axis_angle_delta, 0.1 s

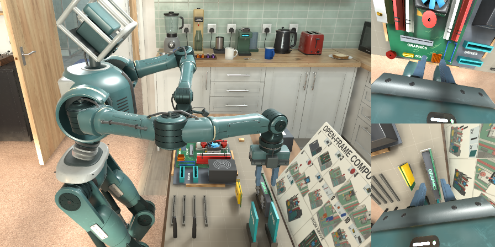R 613 -287 113, 0 0 -100, 100 0 0, 37. L 349 -14 91, 0 0 -100, -4 -100 0, 33. Base. Camera 376 -1080 683, -2 91 -42, 100 2 0

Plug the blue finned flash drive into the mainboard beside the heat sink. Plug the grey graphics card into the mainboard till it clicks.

right position: 0.0 0.0 0.0; rotation: -0.98 0.21 -0.04 0.1
left position: 3.7 4.0 2.2; rotation: 0.00 0.00 -1.00 7.0; gripper: 3.7
